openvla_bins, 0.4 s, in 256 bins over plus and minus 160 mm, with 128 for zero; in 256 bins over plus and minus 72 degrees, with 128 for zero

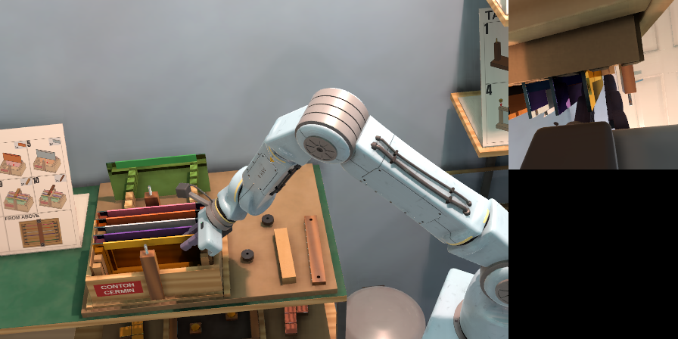R -143 147 1473, -73 54 42, 6 66 -75, 13. Base. Camera 1218, -7 -75 -66

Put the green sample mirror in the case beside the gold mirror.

122 88 127 129 129 127 46 128 128 128
